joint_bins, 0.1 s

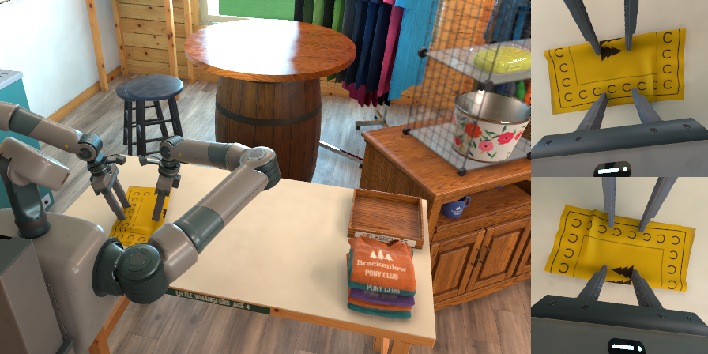R joints 103 29 -104 105 -72 66 -33, 563 -41 21, -7 28 -96, 97 24 0, 58. L joints 118 31 -122 118 -76 48 1, 536 72 21, 6 -29 -96, -97 -24 0, 59. Torso joints 528. Base. Camera -654 -675 1045, 82 17 -55, 22 -97 2

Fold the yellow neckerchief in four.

128 128 128 128 127 128 128 116 128 128 128 128 128 128 128 117 128 128 128 128
